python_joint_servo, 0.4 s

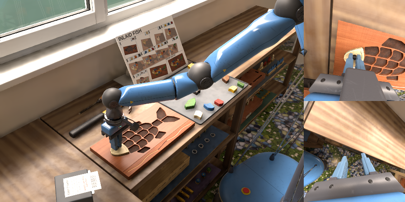R joints 12 -3 140 0 -108 120, 442 -293 200, 47 -10 -87, 64 -65 42, 42. L joints 66 46 41 0 -86 -50, 320 765 46, 1 0 -100, 28 -96 0, 12. Torso joints 609. Base. Camera -441 1143 876, 66 -47 -59, -58 -82 1
right.servo_j([0.212, -0.051, 2.442, 0.005, -1.885, 2.096])
right.gripper.move(0.042)
left.servo_j([1.160, 0.795, 0.714, 0.004, -1.506, -0.880])
left.gripper.move(0.012)
torso.move(0.609)
base.move(0.000, 0.000, 0.000)

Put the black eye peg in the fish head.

right.servo_j([0.209, -0.050, 2.442, 0.003, -1.886, 2.097])
left.servo_j([1.160, 0.793, 0.711, 0.003, -1.499, -0.880])
left.gripper.move(0.052)
